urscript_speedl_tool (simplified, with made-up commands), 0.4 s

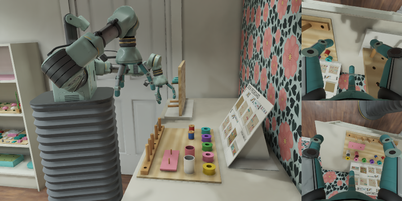R -83 180 848, 0 100 0, 49 0 87, 142, tips 0 -82 147, 71 41 147, -71 41 147. L 66 373 1389, 20 97 -10, -41 18 89, 101, tips 0 58 146, 51 -29 147, -51 -29 147. Base. Camera 530, -1 26 96, 100 5 0

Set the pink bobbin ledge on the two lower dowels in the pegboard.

right: speedl(in_tool([0.000, 0.000, 0.000, 0.00, 0.00, 0.00]), a=5)
right: rq_move(0)
right: set_thumb([0.000, 0.000, 0.000])
right: set_index([0.000, 0.000, 0.000])
right: set_middle([0.000, 0.000, 0.000])
left: speedl(in_tool([0.004, -0.004, 0.001, 0.00, 0.00, 0.00]), a=5)
left: rq_move(73)
left: set_thumb([0.000, 0.000, 0.000])
left: set_index([0.000, 0.000, 0.000])
left: set_middle([0.000, 0.000, 0.000])
set_base([0.000, 0.000, 0.000])
